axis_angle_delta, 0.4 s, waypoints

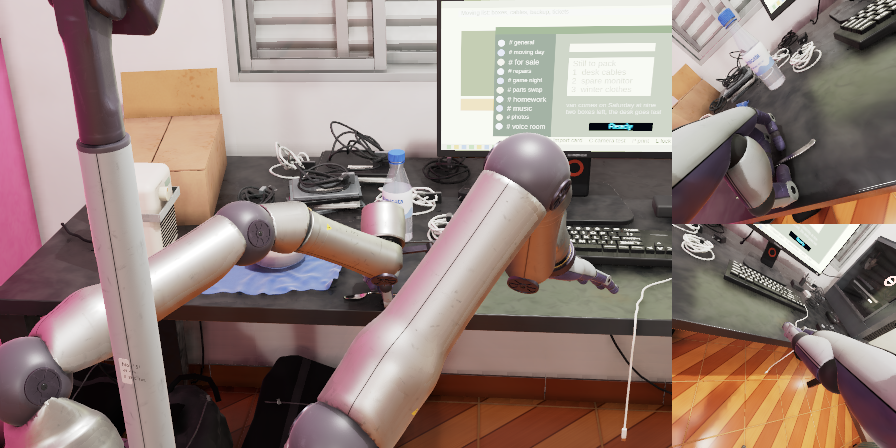R 593 -366 838, -3 0 -100, 94 -34 -3, 33, tips 61 114 82, 33 159 106, 6 170 111, -22 160 106. L 730 -22 745, 3 1 -100, -90 -44 -3, 4, tips 17 -32 113, 25 -70 114, 5 -36 99, -11 -30 88. Camera -775 -554 1675, 83 35 -43, 36 -93 -5

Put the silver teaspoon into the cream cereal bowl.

right gripper: 3.3; thumb: 0.0 0.0 0.0; index: 0.0 0.0 0.0; middle: 0.0 0.0 0.0; ring: 0.0 0.0 0.0
left position: 0.0 0.0 -0.7; gripper: 0.2; thumb: 0.1 -0.2 0.1; index: 0.0 0.2 0.1; middle: 0.0 0.0 -0.1; ring: 0.0 0.0 0.0
